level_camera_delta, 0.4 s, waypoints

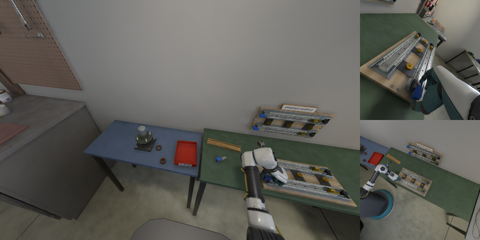R 483 653 300, 2 100 2, 98 -1 -21, 32, tips 16 13 124, 14 77 124, 6 43 74, -10 41 66, -21 39 60. Base. Camera 698, 0 64 77, 100 0 0

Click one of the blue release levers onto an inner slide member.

R496502499499499506503t500499500i501506502m500500500r500500500l500500500 B500500500
